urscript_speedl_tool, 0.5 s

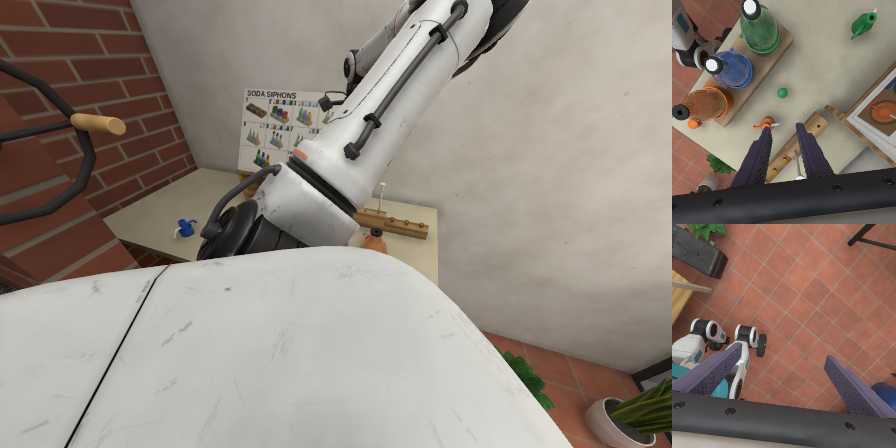R 257 234 -395, 0 100 0, 19 0 -98, 128. L 52 296 582, -1 100 -1, -49 0 87, 38. Base. Head 79 38. Camera 532, 0 62 78, 100 0 0

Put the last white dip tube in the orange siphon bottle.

speedl(in_tool([0.000, 0.000, 0.000, 0.00, 0.00, 0.00]), a=5) # right
rq_move(0) # right
speedl(in_tool([-0.215, 0.024, 0.007, -0.01, 0.00, -0.15]), a=5) # left
rq_move(180) # left
set_base([0.000, 0.000, 0.000])
set_head([0.00, 0.00])
